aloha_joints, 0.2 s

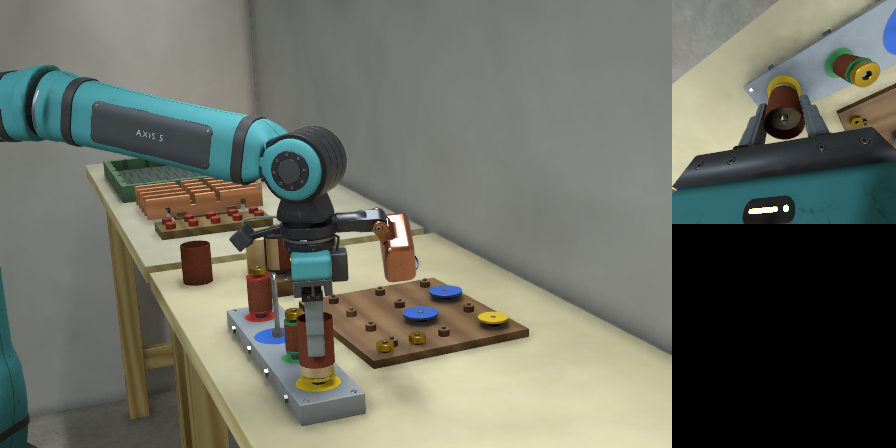R joints 33 -5 107 0 78 -25, 515 -293 87, 0 0 -100, 14 99 0, 44. Camera 338 -1430 517, 18 95 -24, 98 -19 -5
[0.573, -0.090, 1.859, -0.001, 1.368, -0.430, 0.40]

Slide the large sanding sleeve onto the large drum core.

[0.573, -0.087, 1.877, -0.002, 1.349, -0.430, 0.39]
